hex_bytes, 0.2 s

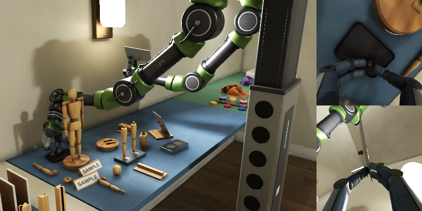R -125 209 1442, -1 -76 -65, 14 -65 75, 0, tips 0 -7 145, 12 7 146, -12 8 146. L -425 584 1166, -2 99 -12, -18 -12 -98, 13, tips 0 15 130, 12 -14 131, -12 -15 131. Base. Camera 594, 1 29 96, 100 -3 0

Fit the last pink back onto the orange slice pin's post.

800800800800800800FFF800800800800800800800800800800800800800800800F9A800800800800800800800800800800800800
